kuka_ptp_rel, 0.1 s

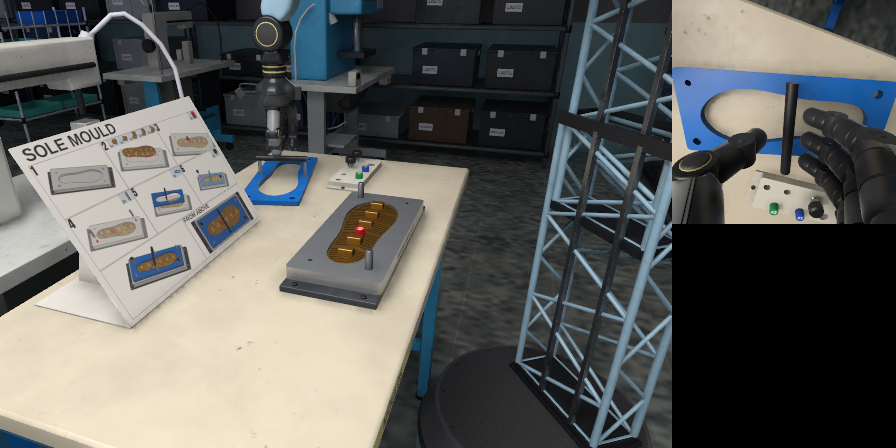R joints 43 82 5 79 -16 20 82, 593 -440 97, -1 0 -100, -33 -94 0, 38, tips 0 -32 176, 30 30 178, 0 30 178, -30 30 178. Torso joints 977. Camera 773 835 454, -23 -88 -42, -97 26 0

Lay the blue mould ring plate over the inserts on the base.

PTP_REL {A1 0.14, A2 0.66, A3 -0.05, A4 -0.54, A5 0.02, A6 -0.13, A7 -0.21}
GRIP(38.8)
